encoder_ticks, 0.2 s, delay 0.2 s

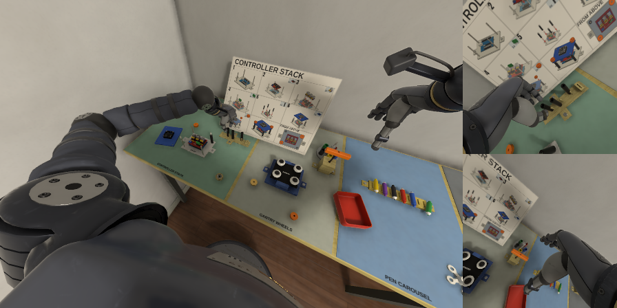R joints 84 42 -58 115 -118 103 -118, 524 -158 1093, 0 0 -100, 100 0 0, 96, tips 15 -12 123, 21 106 124, 4 106 125, -13 107 122, -28 104 102. L joints 53 60 -58 109 52 -64 38, 560 276 882, 0 0 -100, -99 16 0, 10, tips 15 -29 124, 15 -65 125, 6 -43 74, -10 -41 66, -22 -39 59. Torso joints 658. Head 27 53. Camera 116 34 1360, 53 27 -80, 45 -89 0
3007,2522,1390,3361,708,3220,700,96,15,-12,123,21,106,124,4,106,125,-13,107,122,-28,104,102,2652,2735,1387,3283,2636,1324,2475,10,15,-29,124,15,-65,125,6,-43,74,-10,-41,66,-22,-39,59,658,2355,2655

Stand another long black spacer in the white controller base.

3007,2522,1390,3361,708,3220,700,96,15,-12,123,21,106,124,4,106,125,-13,107,122,-28,104,102,2645,2733,1385,3279,2629,1332,2476,10,15,-31,124,15,-64,125,6,-43,75,-10,-41,66,-21,-39,59,658,2354,2655
